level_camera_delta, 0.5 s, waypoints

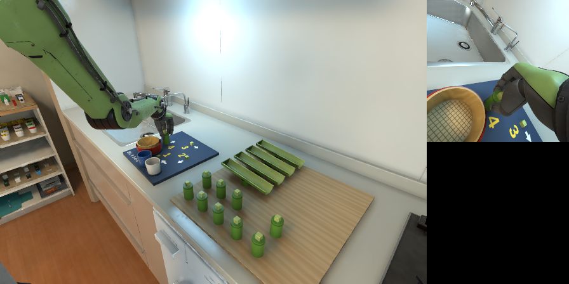R -238 464 935, 1 100 8, 13 -8 99, 24, tips 15 27 124, 21 65 126, 4 66 125, -12 59 122. Base. Camera 532, -1 48 88, 100 3 0

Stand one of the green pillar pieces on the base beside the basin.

R500515499500500501485t503526491i499482494m501490496r500502500 B500500500
